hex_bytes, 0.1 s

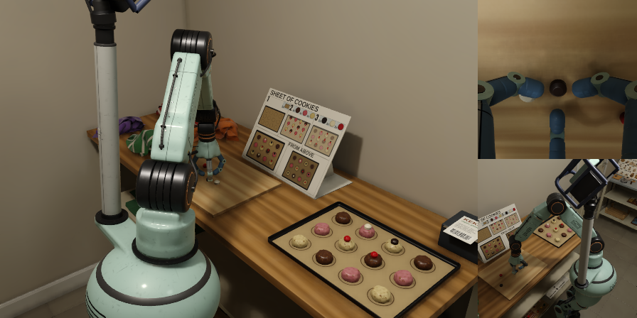R -126 768 1413, 0 100 -1, -14 1 99, 34, tips 0 -24 133, 22 13 132, -22 13 132. Base. Camera 797, -1 44 90, 100 2 0

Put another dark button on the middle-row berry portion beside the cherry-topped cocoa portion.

801802839800800800CEB8008008007EF7F780080E7F8800800800800
